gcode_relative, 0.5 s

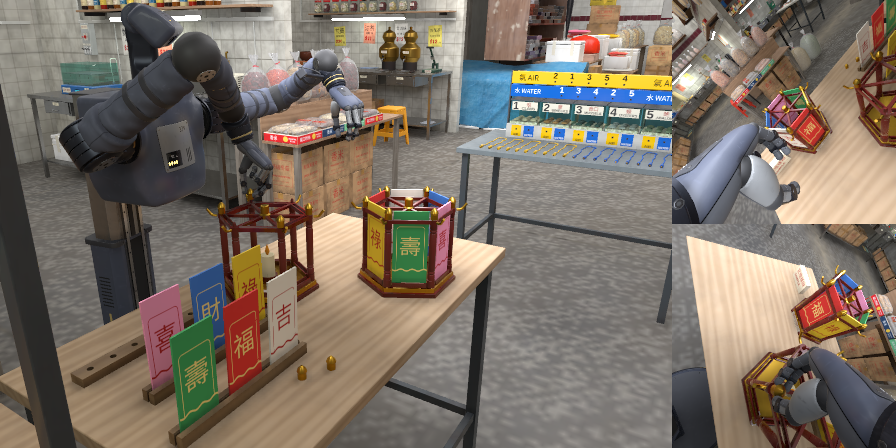R 277 84 236, -24 -22 -95, 84 45 -32, 12, tips 15 33 124, 24 61 125, 6 60 125, -10 42 56, -22 42 51. L 447 338 352, 0 0 -100, -87 50 0, 40, tips 15 -19 124, 23 -75 126, 7 -74 125, -10 -41 66, -22 -39 60. Base. Camera 1018 -1141 652, -35 87 -34, 93 37 -1

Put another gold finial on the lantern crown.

T1 G91 G1 X0.2 Y0.1 Z-7.0 A0.0 B0.0 C0.0 S0.1
T2 G91 G1 X0.0 Y0.0 Z0.0 A0.0 B0.0 C0.0 S40.2
